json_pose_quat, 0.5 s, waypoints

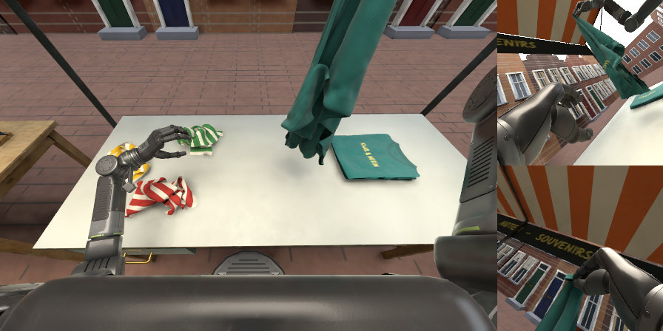R 470 -206 1680, 79 56 -26, 21 15 97, 0, tips 14 40 125, 21 52 126, 4 54 127, -13 47 122, -27 49 109. L 466 225 1032, 45 -76 -47, -24 41 -88, 60, tips 15 -10 125, 21 -84 126, 4 -84 125, -12 -85 122, -28 -87 109. Base. Head 0 54. Camera 65 -1 1464, 59 0 -81, 0 -100 0
{"right": {"position": [0.470, -0.206, 1.680], "rotation": [0.278, 0.364, 0.706, 0.540], "gripper": 0.000, "thumb": [0.014, 0.040, 0.125], "index": [0.021, 0.052, 0.126], "middle": [0.004, 0.054, 0.127], "ring": [-0.013, 0.047, 0.122], "little": [-0.027, 0.049, 0.109]}, "left": {"position": [0.466, 0.225, 1.032], "rotation": [0.135, -0.224, 0.828, -0.496], "gripper": 0.060, "thumb": [0.015, -0.010, 0.125], "index": [0.021, -0.084, 0.126], "middle": [0.004, -0.084, 0.125], "ring": [-0.012, -0.085, 0.122], "little": [-0.028, -0.087, 0.109]}, "base": [0.000, 0.000, 0.000], "head": [-0.002, 0.942]}

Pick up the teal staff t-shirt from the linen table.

{"right": {"position": [0.465, -0.241, 1.680], "rotation": [0.280, 0.364, 0.707, 0.538], "thumb": [0.020, 0.074, 0.109], "index": [0.019, 0.032, 0.117], "middle": [0.005, 0.042, 0.121], "little": [-0.027, 0.048, 0.109]}, "left": {"position": [0.466, 0.226, 1.033], "rotation": [0.136, -0.226, 0.828, -0.495], "thumb": [0.015, -0.009, 0.124], "index": [0.021, -0.085, 0.126], "middle": [0.004, -0.083, 0.125], "little": [-0.028, -0.088, 0.109]}, "base": [0.002, 0.030, 0.000]}
